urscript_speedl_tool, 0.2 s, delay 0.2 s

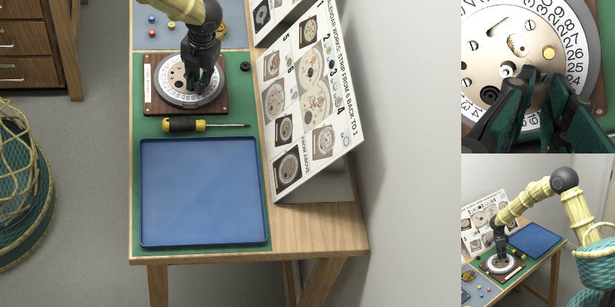R 13 1340 1035, -1 100 -1, 89 1 -45, 17. Camera 1396, 6 85 53, 100 -7 0

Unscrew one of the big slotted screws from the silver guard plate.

speedl(in_tool([-0.001, -0.002, -0.002, 0.00, 0.03, 0.02]), a=5)
rq_move(255)
